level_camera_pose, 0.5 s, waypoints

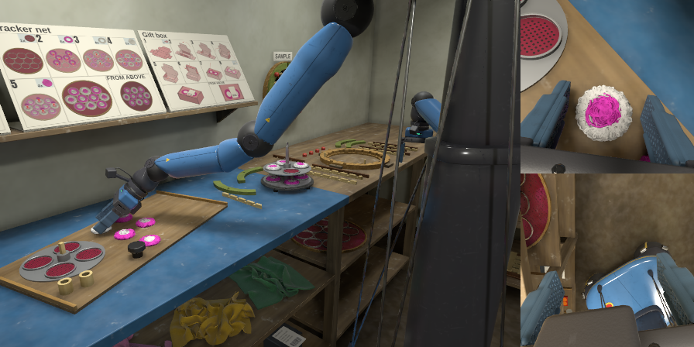R 596 376 1359, 0 100 0, 91 0 -43, 94. L -465 441 962, -72 64 -25, -33 0 95, 70. Base. Camera 1233, 0 30 95, 100 1 0
R649594590500600500591500457094 L384610490428564475467500595070 B500500500

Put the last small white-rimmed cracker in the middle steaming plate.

R649594590500600500591499458094 L384610490428565474467500594061
